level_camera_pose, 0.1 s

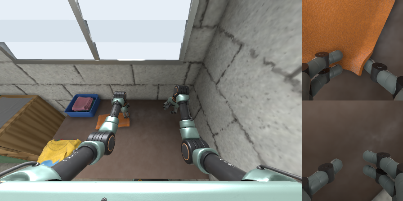R 138 651 446, -17 98 10, -69 -19 70, 29, tips 0 -24 146, 12 23 147, -12 23 147. L -209 737 462, -1 100 3, -27 -3 96, 29, tips 0 24 146, 12 -22 147, -12 -23 146. Base. Head 0 50. Camera 768, 0 77 64, 100 0 0
R534663361483598510431481570029t500500500i500500500m500500500 L448684365499600503473497596029t500500500i500500500m500500500 B500500500 E500500

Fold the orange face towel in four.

R534663361483598510431481570030m500501500 L447681365500600501470499595029i500499500
